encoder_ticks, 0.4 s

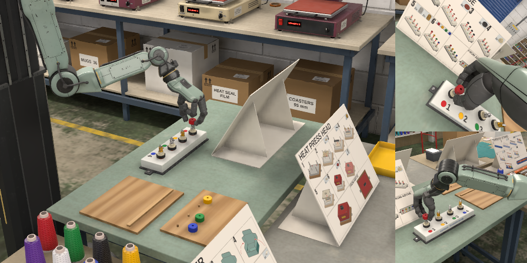R joints -50 3 103 -25 -78 43, 451 338 99, 0 -1 -100, 99 12 -1, 31, tips 19 31 148, 31 81 150, 8 81 150, -13 48 77. Torso joints 836. Base. Camera 1587 -1248 988, -52 74 -43, 82 57 -2
1474,2079,3215,1762,1157,2532,31,19,31,148,31,81,150,8,81,150,-13,48,77,836,0,0,2048

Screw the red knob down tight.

1575,2048,3249,1998,1264,2130,31,19,31,148,31,81,150,8,82,149,-13,48,79,836,0,0,2048
